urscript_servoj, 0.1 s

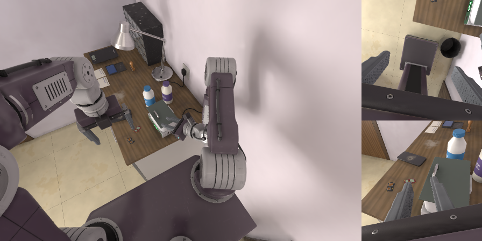R joints 33 68 143 131 81 -34, 420 -186 205, 80 37 -46, 47 -87 12, 32. L joints -29 10 106 0 64 29, 344 32 417, 0 0 -100, 0 -100 0, 110. Torso joints 916. Camera 2 -36 914, 47 -26 -85, -49 -87 0
servoj([0.5681, 1.1873, 2.4955, 2.2836, 1.4214, -0.5929]) # right
rq_move(181) # right
servoj([-0.5002, 0.1705, 1.8545, -0.0007, 1.1170, 0.4999]) # left
rq_move(0) # left
set_torso([0.916])

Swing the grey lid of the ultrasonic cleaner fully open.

servoj([0.4886, 1.2693, 2.4992, 2.4182, 1.5612, -0.4976]) # right
